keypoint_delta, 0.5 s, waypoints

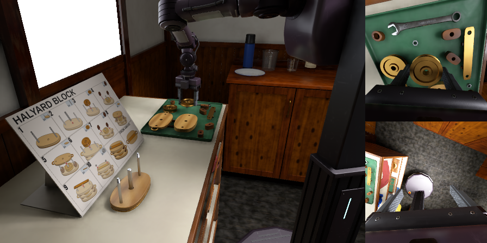R 559 130 1269, 0 100 0, 98 0 18, 110. L 25 451 1186, 0 100 0, 88 0 -48, 70. Base. Camera 1371, 0 42 91, 100 0 0

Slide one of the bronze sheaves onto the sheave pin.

R500500499500499500500499500 L444471312490500506508500497 B500500500
